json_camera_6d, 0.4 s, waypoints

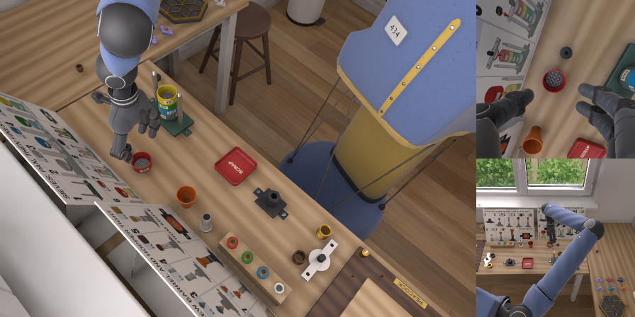R -255 -40 887, -10 50 86, 41 -77 49, 65, tips 0 -45 177, 15 43 178, -15 43 178. Base. Camera 1621, 11 -51 -85
{"arm": {"position": [-0.255, -0.040, 0.887], "rotation": [-0.908, -0.399, 0.126, 0.406, -0.771, 0.491], "gripper": 0.065, "thumb": [0.000, -0.045, 0.177], "index": [0.015, 0.043, 0.178], "middle": [-0.015, 0.043, 0.178]}, "base": [0.000, 0.000, 0.000]}

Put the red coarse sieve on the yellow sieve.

{"arm": {"position": [-0.262, -0.012, 0.926], "rotation": [-0.908, -0.400, 0.122, 0.405, -0.764, 0.502], "gripper": 0.066, "thumb": [0.000, -0.045, 0.177], "index": [0.015, 0.043, 0.178], "middle": [-0.015, 0.044, 0.178]}, "base": [0.000, 0.000, 0.000]}
